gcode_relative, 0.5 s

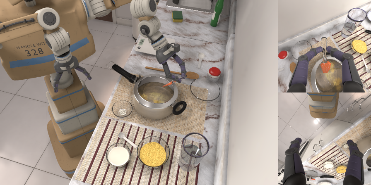R 282 33 184, 0 0 -100, 0 100 0, 126, tips 0 -74 146, 0 74 147. L 515 416 244, 66 26 -70, 33 -94 -3, 8, tips 0 12 145, 0 -12 146. Camera 960 -14 919, -54 29 -79, 48 88 0

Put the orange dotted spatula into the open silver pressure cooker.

T2 G91 G1 X-8.9 Y-22.6 Z1.9 A-1.0 B-1.6 C-0.9 S0.0
